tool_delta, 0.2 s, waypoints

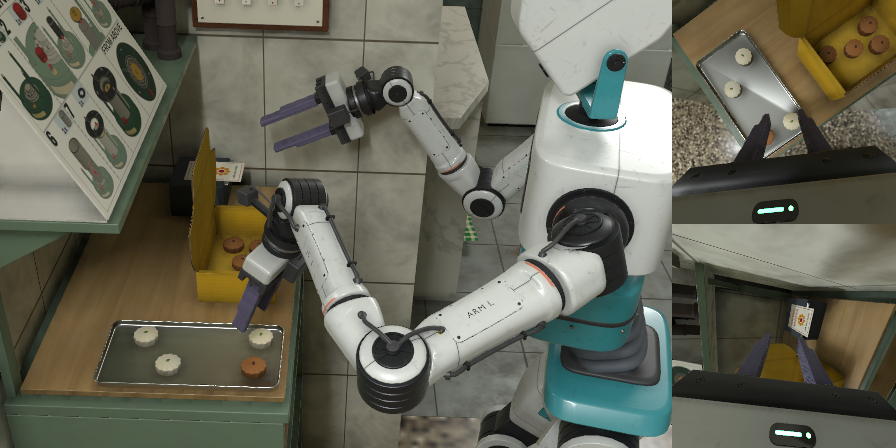R -100 773 1484, -91 42 2, 42 91 0, 50. L -110 878 1065, -31 94 17, 48 0 88, 50. Base. Camera 964, 2 55 83, 100 -3 0

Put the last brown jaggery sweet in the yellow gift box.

R500500500500500500500 L474460499499499504500 B500500500
